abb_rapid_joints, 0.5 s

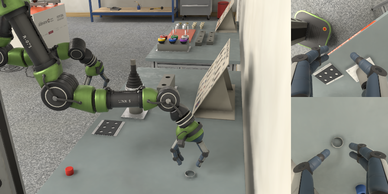R joints 18 12 79 -14 -53 -156, 574 -406 53, 1 2 -100, -79 61 1, 45, tips 0 -31 145, 12 30 146, -12 30 147. L joints -15 -28 125 -23 -64 -143, 344 190 102, 0 0 -100, 95 31 0, 50, tips 0 35 146, 12 -33 147, -12 -33 147. Torso joints 727. Base. Camera 224 -1252 706, 22 88 -41, 96 -26 -5
T_ROB_R: MoveAbsJ [18.5,12.1,78.8,-14.5,-53.5,-155.5], vmax, fine, tool0;
T_ROB_R: g_MoveTo 44.7;
T_ROB_R: Set_thumb [0.0,-31.4,145.4];
T_ROB_R: Set_index [11.5,30.3,146.5];
T_ROB_R: Set_middle [-11.5,30.5,146.6];
T_ROB_L: MoveAbsJ [-15.0,-27.9,125.3,-22.9,-64.1,-143.3], vmax, fine, tool0;
T_ROB_L: g_MoveTo 50.4;
T_ROB_L: Set_thumb [0.0,34.6,145.5];
T_ROB_L: Set_index [11.5,-33.1,146.7];
T_ROB_L: Set_middle [-11.5,-32.7,146.8];
Set_torso [726.6];
Set_base [0.0,0.0,0.0];

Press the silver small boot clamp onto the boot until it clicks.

T_ROB_R: MoveAbsJ [19.2,13.6,76.3,-15.8,-52.8,-154.9], vmax, fine, tool0;
T_ROB_R: g_MoveTo 45.1;
T_ROB_R: Set_thumb [0.0,-31.6,145.5];
T_ROB_R: Set_index [11.5,30.4,146.2];
T_ROB_R: Set_middle [-11.5,30.9,146.3];
T_ROB_L: g_MoveTo 50.3;
T_ROB_L: Set_thumb [0.0,34.3,145.5];
T_ROB_L: Set_index [11.5,-33.2,146.6];
T_ROB_L: Set_middle [-11.5,-32.8,146.7];
Set_base [-0.1,-0.1,0.0];
